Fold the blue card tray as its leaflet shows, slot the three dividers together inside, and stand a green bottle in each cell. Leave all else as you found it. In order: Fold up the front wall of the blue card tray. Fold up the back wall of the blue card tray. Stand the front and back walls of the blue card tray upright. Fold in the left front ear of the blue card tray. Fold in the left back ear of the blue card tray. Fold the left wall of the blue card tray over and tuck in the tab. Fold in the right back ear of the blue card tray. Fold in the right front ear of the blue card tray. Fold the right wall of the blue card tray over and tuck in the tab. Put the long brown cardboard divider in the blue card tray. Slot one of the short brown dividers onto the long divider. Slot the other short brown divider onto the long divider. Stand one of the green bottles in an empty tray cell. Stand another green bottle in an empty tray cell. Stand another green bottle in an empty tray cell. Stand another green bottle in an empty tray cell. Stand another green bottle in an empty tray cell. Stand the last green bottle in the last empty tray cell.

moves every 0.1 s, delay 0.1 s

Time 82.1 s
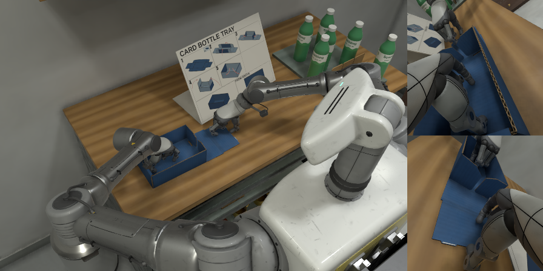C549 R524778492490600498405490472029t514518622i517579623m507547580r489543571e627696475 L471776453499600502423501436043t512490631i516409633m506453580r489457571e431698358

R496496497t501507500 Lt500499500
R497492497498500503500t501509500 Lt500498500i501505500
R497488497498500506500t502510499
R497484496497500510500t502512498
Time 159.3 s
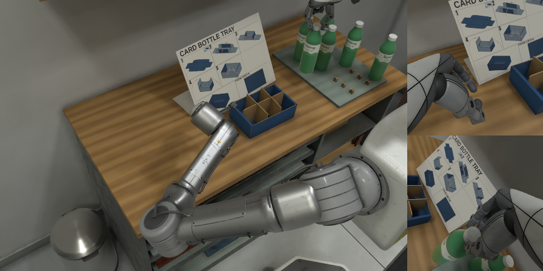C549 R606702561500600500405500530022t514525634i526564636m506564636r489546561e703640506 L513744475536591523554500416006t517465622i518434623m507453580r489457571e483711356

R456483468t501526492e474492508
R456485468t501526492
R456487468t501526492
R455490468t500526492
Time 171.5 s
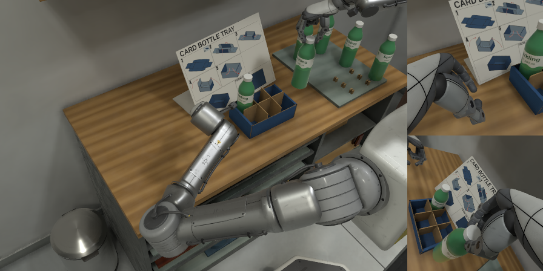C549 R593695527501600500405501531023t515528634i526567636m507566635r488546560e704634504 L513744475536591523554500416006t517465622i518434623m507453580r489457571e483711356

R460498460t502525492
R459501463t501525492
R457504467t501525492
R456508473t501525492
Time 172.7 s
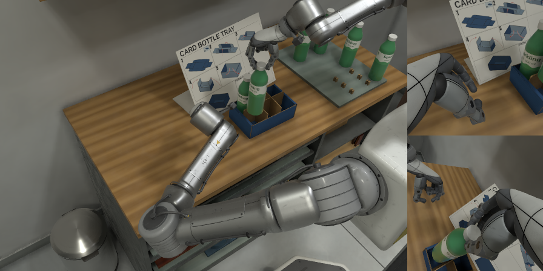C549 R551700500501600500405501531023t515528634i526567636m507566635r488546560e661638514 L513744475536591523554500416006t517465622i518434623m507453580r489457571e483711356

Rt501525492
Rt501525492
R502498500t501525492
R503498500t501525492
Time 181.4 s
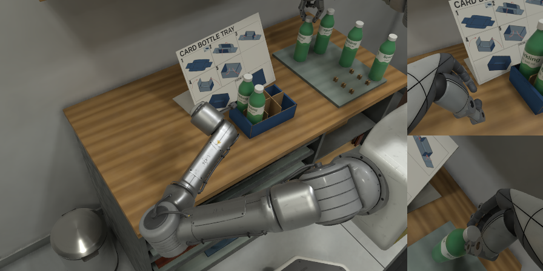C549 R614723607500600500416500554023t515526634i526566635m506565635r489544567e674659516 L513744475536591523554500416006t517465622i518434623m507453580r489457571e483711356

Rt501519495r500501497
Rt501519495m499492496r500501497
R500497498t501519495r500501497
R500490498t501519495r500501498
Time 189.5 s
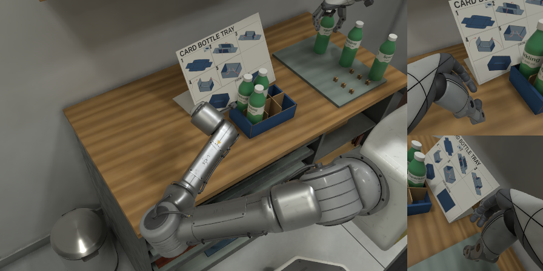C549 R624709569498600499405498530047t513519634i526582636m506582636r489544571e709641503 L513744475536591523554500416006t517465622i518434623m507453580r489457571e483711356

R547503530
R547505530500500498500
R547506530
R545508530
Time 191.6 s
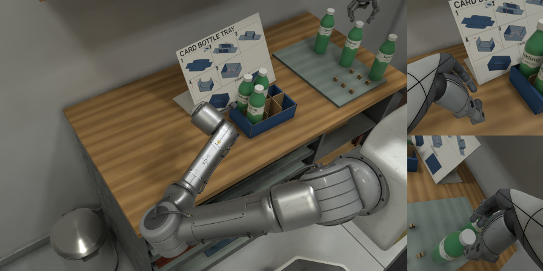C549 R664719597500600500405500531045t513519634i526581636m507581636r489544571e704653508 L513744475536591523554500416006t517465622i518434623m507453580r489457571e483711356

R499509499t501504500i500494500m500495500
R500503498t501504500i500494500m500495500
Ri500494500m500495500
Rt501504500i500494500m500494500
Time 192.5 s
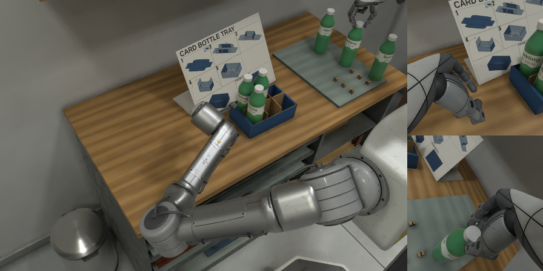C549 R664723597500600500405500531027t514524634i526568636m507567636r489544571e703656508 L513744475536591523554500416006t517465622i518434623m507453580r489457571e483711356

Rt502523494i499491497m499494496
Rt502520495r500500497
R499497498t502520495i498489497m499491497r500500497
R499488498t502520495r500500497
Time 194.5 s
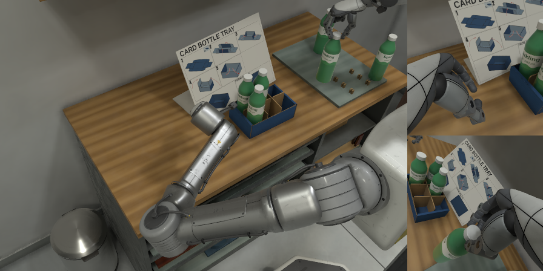C549 R621701543500600501405500530023t515528634i526568636m507567635r489546561e722636493 L513744475536591523554500416006t517465622i518434623m507453580r489457571e483711356

R458493457t502526491e480496513
R457493459t502526491m499488495
R456494461t502526492
R454495463t502526492
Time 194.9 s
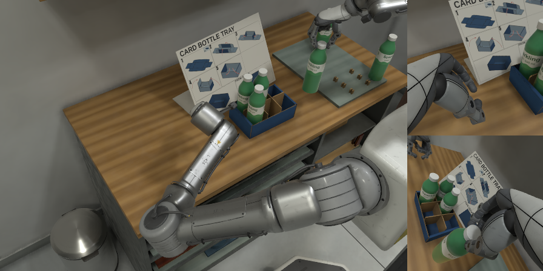C549 R604699526500600500405500530023t515528634i526568636m506567635r489546561e715635498 L513744475536591523554500416006t517465622i518434623m507453580r489457571e483711356

R452495466t502526492
R451496472t502526492e453502522
R451496477t502526492e450502520
R455499482t502526492e453504517
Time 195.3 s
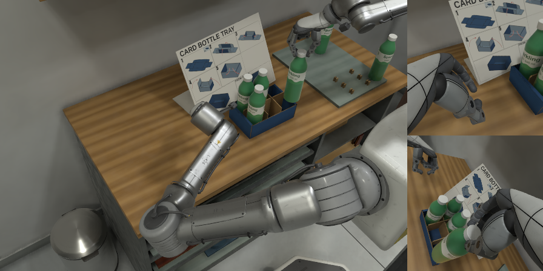C549 R586698515500600500405500530023t515528634i526568636m506567635r489546561e699637507 L513744475536591523554500416006t517465622i518434623m507453580r489457571e483711356

R461501487t502526492e457505513
R469502491t502526492e464504509
R478501493t502526492
R489499495t501526492
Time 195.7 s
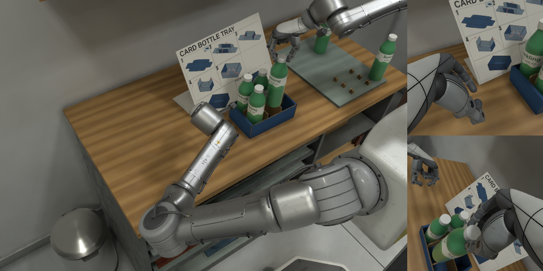C549 R568700509501600500405501530023t515528634i526568636m506567635r489546561e682638512 L513744475536591523554500416006t517465622i518434623m507453580r489457571e483711356

Rt501526492
R501498499t501526492
Rt501526492
Rt501526492
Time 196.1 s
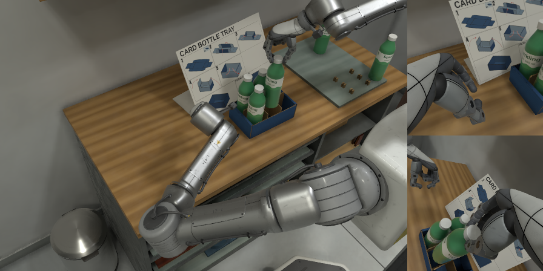C549 R566700508500600500405500530023t515528634i526568636m506567635r489546561e678638513 L513744475536591523554500416006t517465622i518434623m507453580r489457571e483711356

Rt501526492
R502498499t501526491
Rt501526491
Rt501526492
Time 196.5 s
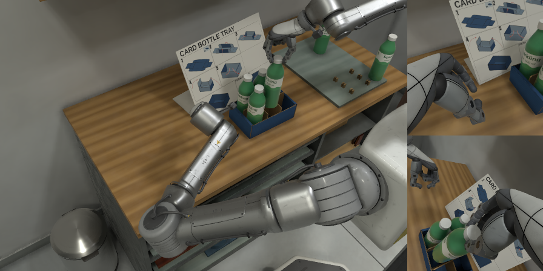C549 R566700508500600500405500530023t515528634i526567636m506567635r489546561e679639513 L513744475536591523554500416006t517465622i518434623m507453580r489457571e483711356

Rt501526492
Rt501526492
R501498499t501526492
R501500500t501526492
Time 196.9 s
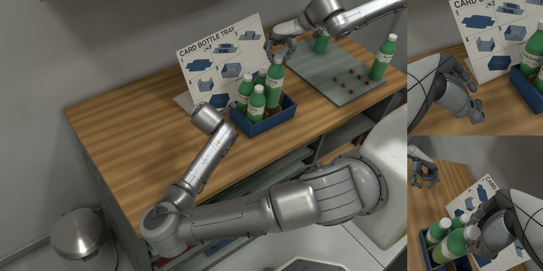C549 R566700508500600500405500530023t515528634i526568636m506567635r489546561e679639513 L513744475536591523554500416006t517465622i518434623m507453580r489457571e483711356

R502505500500501500500t501526492
R502509500t501526491
R501510499t501526491
R501513499t500526491
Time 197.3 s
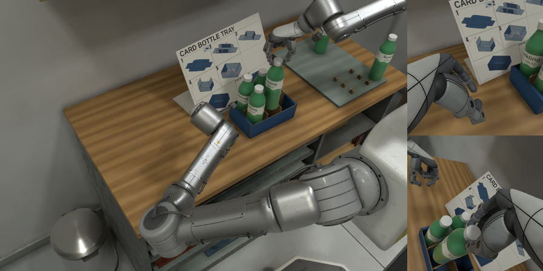C549 R566703509500600500405500531023t515528634i526568636m506567635r489546561e679640513 L513744475536591523554500416006t517465622i518433623m507453580r489457571e483711356

R502517500t500526492
R503522501500500501500t500526492
R504526501t500526492
R504528500499500501500t500526491
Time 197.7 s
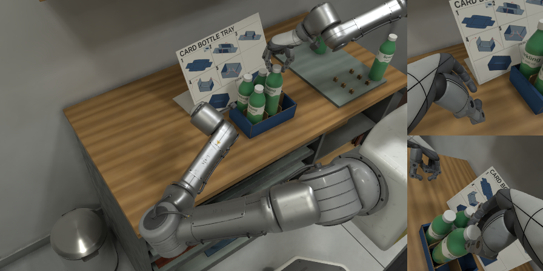C549 R567712509499600500405500531023t515528634i526568636m506567635r489546561e679646514 L513744475536591523554500416006t517465622i518434623m507453580r489457571e483711356

R503527500t500526491
R502523499500500501500t500526491
R501517498t500526492e499513502
R501510498t500526492e498507501
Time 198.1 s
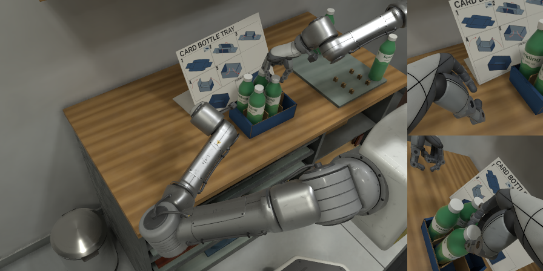C549 R567724510499600499405499531023t515528634i526568636m506567635r489546561e679655515 L513744475536591523554500416006t517465622i518434623m507453580r489457571e483711356

R501505499t500526492e498503501
R501502499t500526491
Rt500526491
Rt500526491
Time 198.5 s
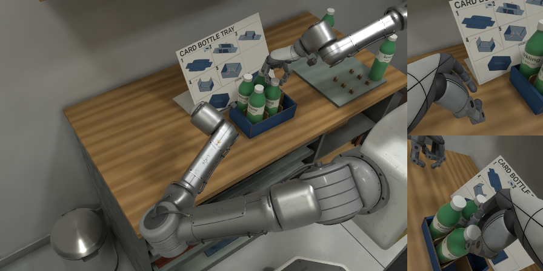C549 R567726510498600499405499531022t515528634i526568636m506567635r489546561e679657516 L513744475536591523554500416006t517465622i518434623m507453580r489457571e483710356

Rt500526491
Rt499526492i497484495
R501501499t499513497i499492498m500494498
R501499499t500500501i501500500m500499500
R501498499t500499500i500501500m500501500
R501497499
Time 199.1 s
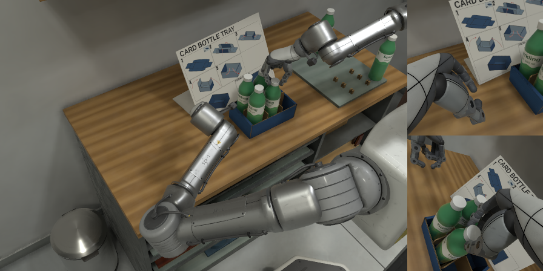C549 R567726510498600499405499531025t515526635i527568636m506568636r489546561e679657516 L513744475536591523554500416006t517465622i518434623m507453580r489457571e483710356

R501492499t500500499i499501500m500501500
R501484500i500501500m500501500
R505476505500501500500t499496499i500505499m500505499
R512472514500504500500t499493500i499511499m500510499r500498505
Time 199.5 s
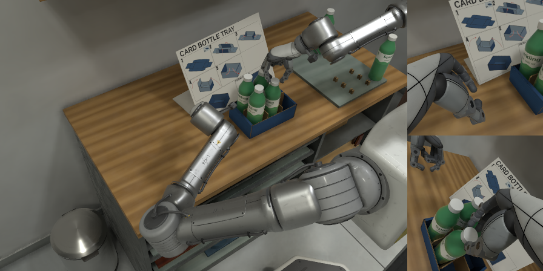C549 R567722510498600499405499531027t515526634i526570636m506570636r489546561e679655515 L513744475536591523554500416006t517465622i518433623m507453580r489457571e483710356

R519473526500507500500t499491500i499512499m500512500r500497507
R527479538500509500500t499495500r500497507
R531485546500509500500t500499500i500503500r500499506e524484491
R533489548500509499500
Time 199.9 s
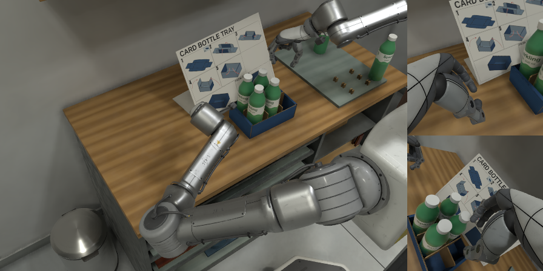C549 R576712523498600499409499541048t513518634i525582635m506582636r489543568e687647513 L513744475536591523554500416006t517465622i518433623m507453580r489457571e483710356

R532491548500510499500
R532493548501510499500m501500500
R533495547501510500500
R533495547501510500500r500500501
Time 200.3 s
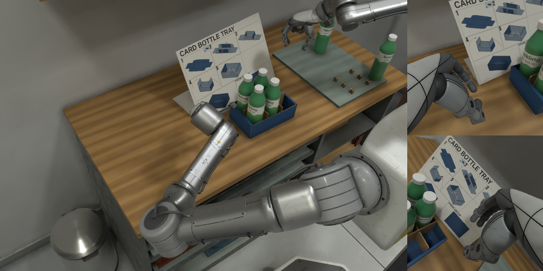C549 R589709543499600499415499553047t513519634i525582635m507582636r489543571e696643509 L513744475536591523554500416006t517465622i518434623m507453580r489457571e483710356

R532496548501510499500e506496497
R532497549501510499500
R532498547501509499500
R533499547501510500500
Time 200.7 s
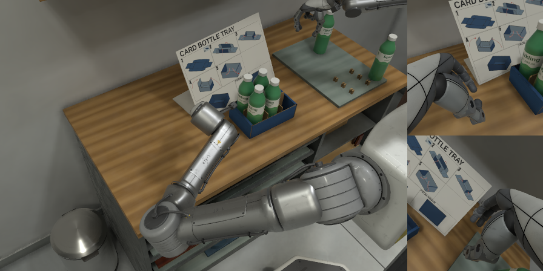C549 R601708561499600499422500563047t513519634i525582635m507582636r489543571e701642507 L513744475536591523554500416006t517465622i518434623m507453580r489457571e483710356

R532499548501510500500
R533501548501510499500
R532502547501510499500e488505506
R532503547501510499500e485506507
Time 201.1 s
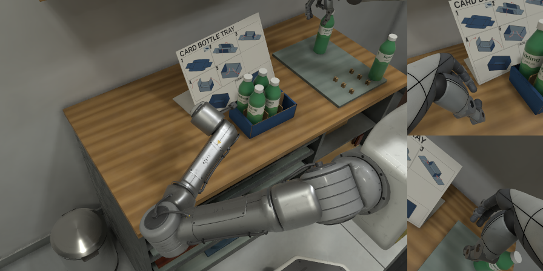C549 R616709585499600499433500574047t513519634i525582635m507582636r489543572e701644508 L513744475536591523554500416006t517465622i518434623m507453580r489457571e483710356

R531503548501510499500e480508509
R531505547501510499500
R531507546501509499500
R530509545502509499500
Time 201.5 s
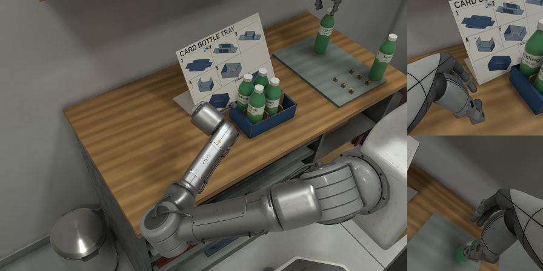C549 R629711605500600499444501583047t513519634i525582635m507582636r489543572e694647511 L513744475536591523554500416006t517465622i518434623m507453580r489457571e483710356

R526510540502509499500
R521509531501507499500
R513506519501505499500
R505502507
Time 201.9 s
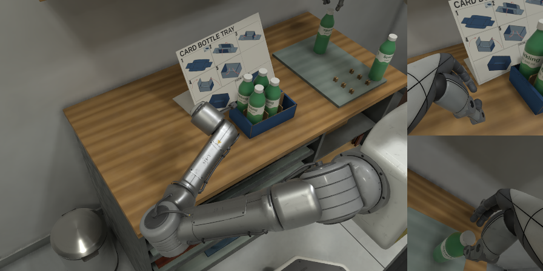C549 R640715621500600499453501588047t513519634i525582635m507582636r489543572e681655515 L513744475536591523554500416006t517465622i518434623m507453580r489457571e483710356

hold
hold
hold
hold
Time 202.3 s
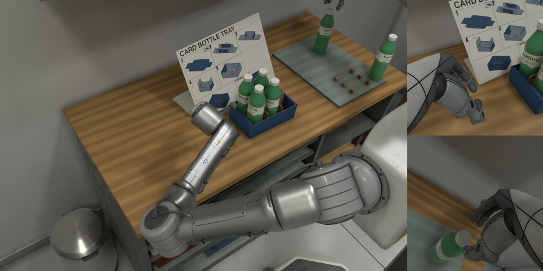C549 R641715622500600500455500589047t513519634i525582635m507582636r489543572e678657516 L513744475536591523554500416006t517465622i518434623m507453580r489457571e483710356

hold
R498499496
hold
R499498496
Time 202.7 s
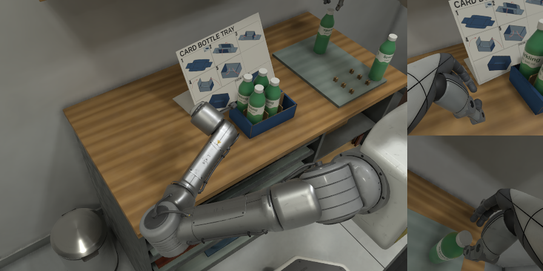C549 R640716622501600500455500589047t513519634i525582635m507582636r489543572e678657516 L513744475536591523554500416006t517465622i518433623m507453580r489457571e483710356

hold
hold
R500510497t500501500i500499500m500498500
R500520496500499501500t501504500i500496500m500495500
R500519496i500495500m500495500
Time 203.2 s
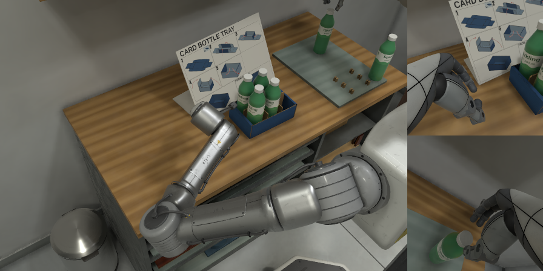C549 R640717622501600500455500589047t513519634i525582635m507582636r489543572e679657516 L513744475536591523554500416006t517465622i518434623m507453580r489457571e483710356

R500510497t501504500i500495500m500494500
Rt501503501i500495500m500494500
R499499497t500503501i500495500m500494500
Rt501504500i500495500m500494500
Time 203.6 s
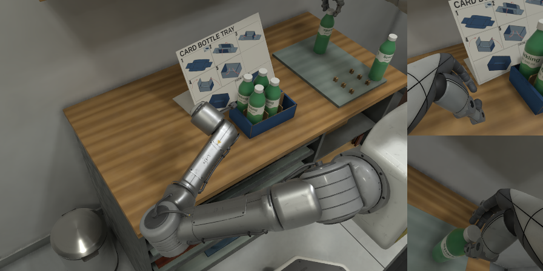C549 R640723622500600500454500589035t514523634i525576635m507575636r489543572e679661516 L513744475536591523554500416006t517465622i518434623m507453580r489457571e483710356

Rt501505500i500495500m500494500
Rt500501500i500495500m500494500
Ri500495500m500499500
Ri500495500
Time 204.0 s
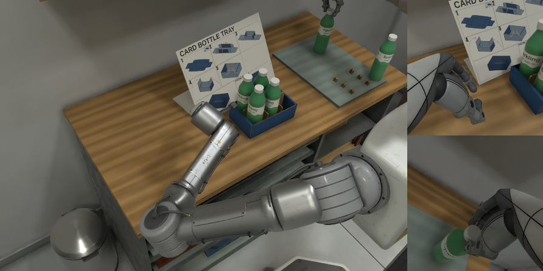C549 R640723622500600500454500589028t514525635i525570635m507569636r489543572e679661516 L513744475536591523554500416006t517465622i518434623m507453580r489457571e483710356

Ri500495500
Rt501509498i500498499m499494498r500500499
Rt502519495i499494497m499490496r500500497
Rt503528492i498489496m499487495
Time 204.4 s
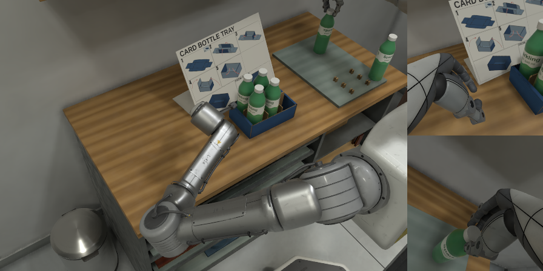C549 R640723622500600500454500589026t514525634i526567636m507568636r489543571e679661516 L513744475536591523554500416006t517465622i518434623m507453580r489457571e483710356

Rt502525493r500500497
R501497497t502519495i498491497m500490496r500500497
Rt501519495r500500497
Rt501520495m500491496r500500497
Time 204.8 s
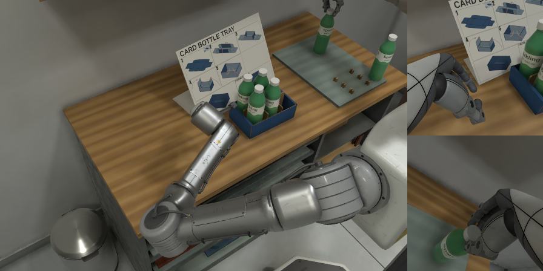C549 R640723622500600500454500589024t515527634i525567635m507567636r489543567e679660516 L513744475536591523554500416006t517465622i518434623m507453580r489457571e483710356

Rt501520495r500501497
Rt501520495r500501497
Rt501520495r500501497
R500492497t501520495
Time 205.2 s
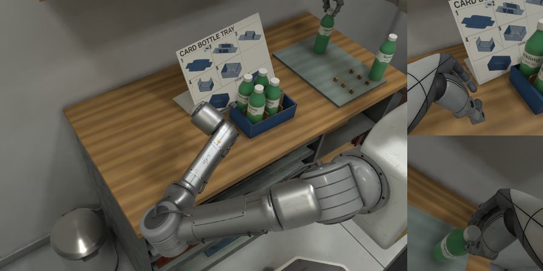C549 R640723622500600500454500589024t515527634i525567635m507567636r489544563e679660516 L513744475536591523554500416006t517465622i518434623m507453580r489457571e483710356

R500484497t501520495r500501498
R498475494500499500500t501521494m499490496e498487499
R495471489500497500500t502524493i499489496m499489495r500502499e503483498
R489469481501494500500t502526492i498488496m499488495
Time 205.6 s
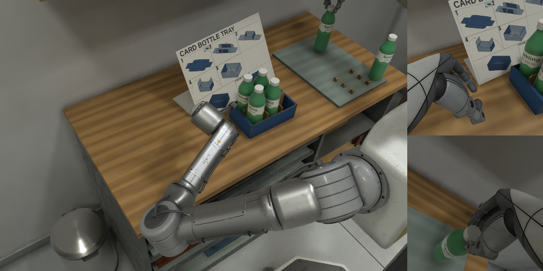C549 R640718621500600500453500588024t515527634i525567635m507567636r489545561e680658515 L513744475536591523554500416006t517465622i518434623m507453580r489457571e483710356

R481473472500492500500t502527492i498487496m500487495
R475477464500490500500t502527492
R470481459500489500500t502527492
R468483457500488500500t501526492m499487494e513485494
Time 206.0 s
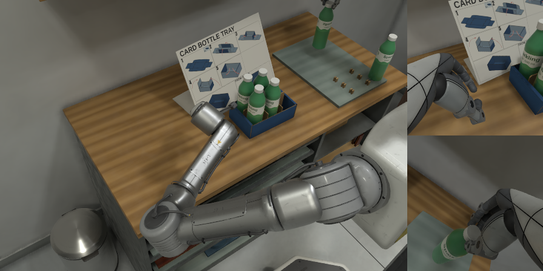C549 R632708610500600501443499582023t515527634i526568635m507567636r489546560e689649513 L513744475536591523554500416006t517465622i518434623m507453580r489457571e483710356

R467485455499488500500t501526492e509487495
R467487454499488500500t501526492e506489496
R466488454499488501500t501526492
R466489455499488501500t501526492
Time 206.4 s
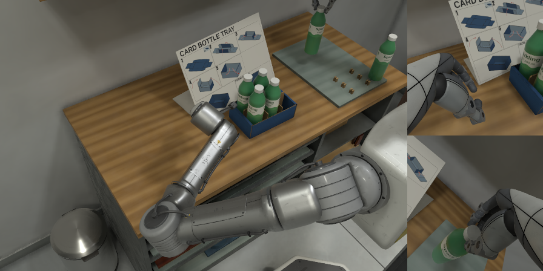C549 R618703592500600501430499571023t515527634i526568636m506567636r489546560e696643509 L513744475536591523554500416006t517465622i518434623m507453580r489457571e483710356

R466489455499488500500t501526492
R466490454499488500500t501526492
R466491454499488500500t501526492e494495501
R466492455499488500500t501526492e491495502
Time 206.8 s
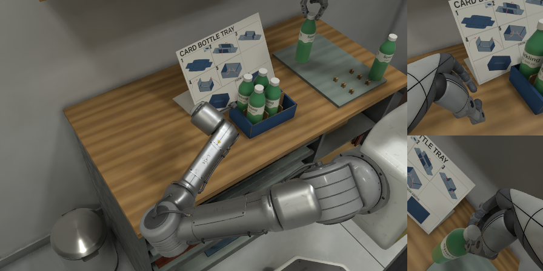C549 R605700574500600501419500558023t515527634i526568636m506567636r489546560e698641508 L513744475536591523554500416006t517465622i518434623m507453580r489457571e483710356

R466492455499488501500t501526492e488497504
R466494455499488501500t501526492e487497504
R466494454500488500500t501526492
R467495455500488500500t500526492i498486495
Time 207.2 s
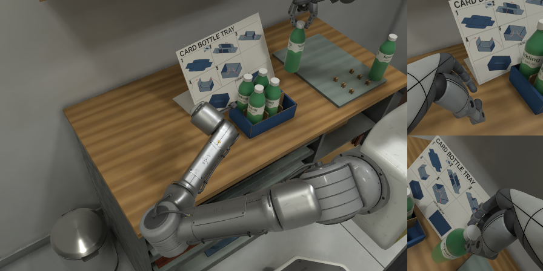C549 R591698556500600501410499544023t515527634i526568636m506567636r489546560e696639509 L513744475536591523554500416006t517465622i518434623m507453580r489457571e483710356

R468496457499489500500t500526492
R471497461499491500500t500526492
R475500467t500526492e481499505
R479501473t500526492
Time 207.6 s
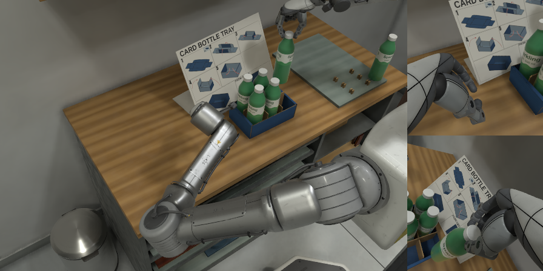C549 R578698539500600500405500531023t515527634i526567635m506567636r489546560e689638511 L513744475536591523554500416006t517465622i518433623m507453580r489457571e483710356

R483501479t500526492
R489500485t500526492
Rt500526492
Rt500526492
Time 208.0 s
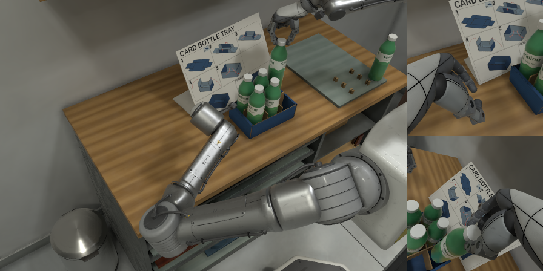C549 R571699532500600500405500530023t515527634i526567635m506566636r489546560e684639512 L513744475536591523554500416006t517465622i518434623m507453580r489457571e483710356

Rt500526492
Rt500526492
Rt500526492
Rt500526492
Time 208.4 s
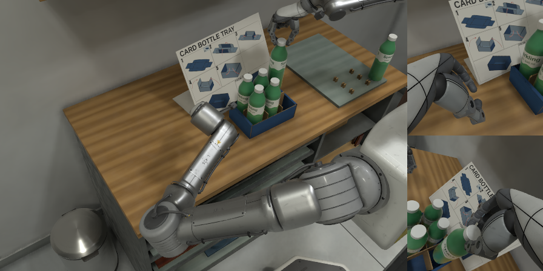C549 R572699532500600500405500530023t515527634i526567635m506566635r489546560e684639512 L513744475536591523554500416006t517465622i518434623m507453580r489457571e483710356

R501498499t499526492
Rt499526492
Rt499526492
R501498499t499526492
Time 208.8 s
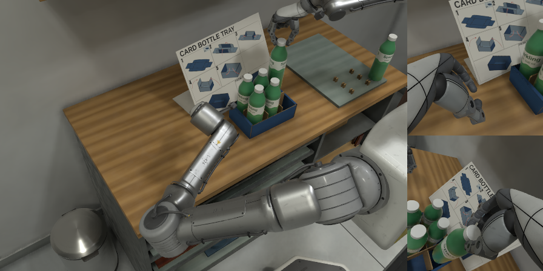C549 R572700532500600500405500530023t515527634i526567635m506566635r489546560e684639512 L513744475536591523554500416006t517465622i518433623m507453580r489457571e483710356

Rt499526492
R501498499t499526492
R500503500t499526492
R499509500t499526492
